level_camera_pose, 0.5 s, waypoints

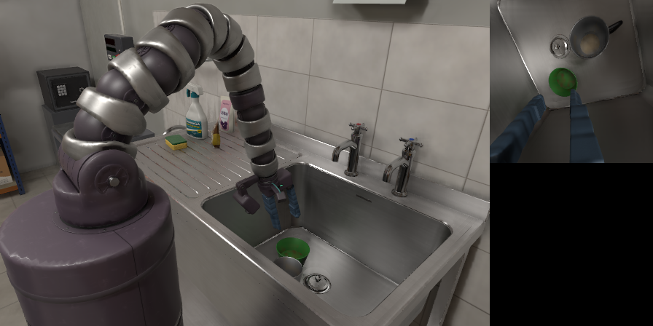R 110 665 930, 22 97 12, -85 25 -47, 60. Camera 1458, 0 43 90, 100 0 0
R528666482522597512415525453060

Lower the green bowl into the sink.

done
